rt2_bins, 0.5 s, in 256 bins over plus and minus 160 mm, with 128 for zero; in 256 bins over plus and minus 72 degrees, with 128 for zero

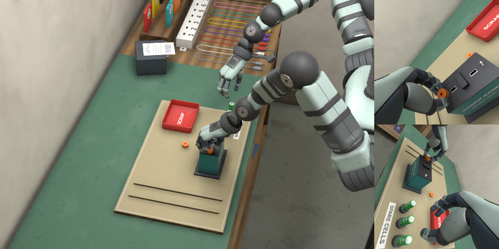R 462 -199 999, 0 -1 -100, 58 81 -1, 34, tips 12 16 104, 20 63 105, 5 62 105, -8 34 55. L 478 42 964, -1 -1 -100, -99 -13 1, 15, tips 13 -27 105, 20 -55 105, 5 -54 105, -8 -36 47. Base. Camera 265 1357 2236, 16 -73 -66, -97 -23 2

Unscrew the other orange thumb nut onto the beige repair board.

0 128 128 128 128 128 128 146 128 128 128 128 128 128 128 128 128 128 128 128 129 128 128 128 127 205 254 128 128 128 128 128 128 128 128 128 128 128 128 128 128 128
